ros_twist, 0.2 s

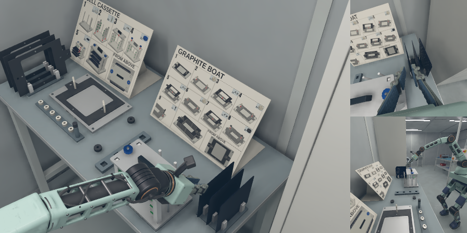R 744 -229 197, 69 -14 -71, -19 -98 1, 20. Base. Camera 146 -544 1135, 59 39 -70, 56 -83 1

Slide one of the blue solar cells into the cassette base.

twist: {linear: {x: 0.014, y: -0.002, z: -0.017}, angular: {x: 0.00, y: 0.00, z: 0.00}}
gripper: {position: 0.020}
cmd_vel: {linear: {x: 0.000, y: 0.000}, angular: {z: 0.00}}
